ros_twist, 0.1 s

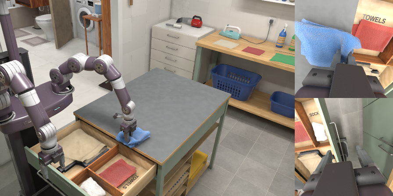R 453 -176 980, 0 0 -100, 0 -100 0, 78. L 480 308 871, 1 0 -100, 0 -100 0, 22. Base. Camera 1283 -611 1911, -50 69 -52, 79 61 4

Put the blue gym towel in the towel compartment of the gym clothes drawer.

right_twist: {linear: {x: 0.000, y: 0.000, z: 0.000}, angular: {x: 0.00, y: 0.00, z: 0.00}}
right_gripper: {position: 0.078}
left_twist: {linear: {x: -0.001, y: -0.017, z: 0.004}, angular: {x: 0.00, y: 0.00, z: 0.00}}
left_gripper: {position: 0.036}
cmd_vel: {linear: {x: 0.000, y: 0.000}, angular: {z: 0.00}}
